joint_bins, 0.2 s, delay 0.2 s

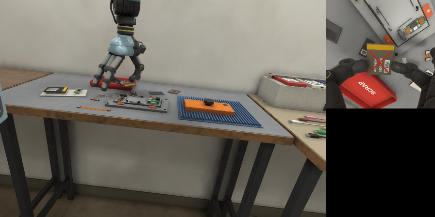R joints 63 47 48 107 133 -48 65, 629 -295 52, 0 0 -100, -57 82 0, 43, tips 0 -36 158, 30 106 170, 0 30 160, -30 107 170. Torso joints 474. Camera -128 -285 254, 90 -21 -37, -19 -98 10

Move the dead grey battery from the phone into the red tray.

112 130 118 116 136 127 168 66 128 128 128 128 129 127 128 128 128 128 129 127 128
